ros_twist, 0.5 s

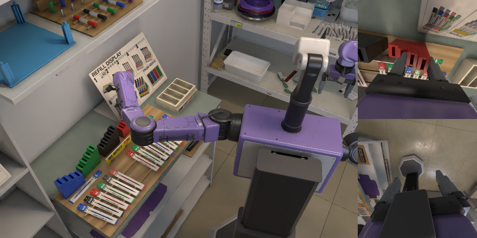R 383 -183 297, 0 0 -100, 0 -100 0, 94. L 227 699 103, -1 0 -100, 94 -33 -1, 53. Base. Camera -791 170 1265, 66 18 -73, 25 -97 -1

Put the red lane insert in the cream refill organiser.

right_twist: {linear: {x: 0.000, y: 0.000, z: 0.000}, angular: {x: 0.00, y: 0.00, z: 0.00}}
right_gripper: {position: 0.094}
left_twist: {linear: {x: 0.001, y: -0.001, z: 0.038}, angular: {x: 0.00, y: 0.00, z: 0.00}}
left_gripper: {position: 0.040}
cmd_vel: {linear: {x: 0.000, y: 0.000}, angular: {z: 0.000}}
